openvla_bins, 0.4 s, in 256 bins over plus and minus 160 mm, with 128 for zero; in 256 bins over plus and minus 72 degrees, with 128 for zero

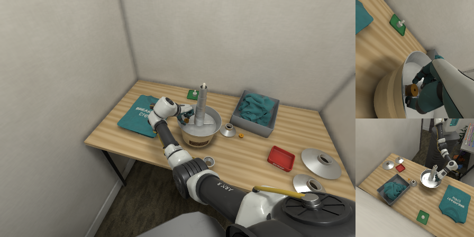R 47 8 838, 33 68 65, 48 -72 51, 17, tips 15 24 125, 15 70 126, 6 43 73, -10 40 64, -21 39 58. Base. Head -23 46. Camera 750, 0 -70 -72

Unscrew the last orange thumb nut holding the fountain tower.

128 128 128 130 142 146 0 129 136 126 130 120 125 128 128 127 128 128 126 128 128 126 128 128 128 128 128
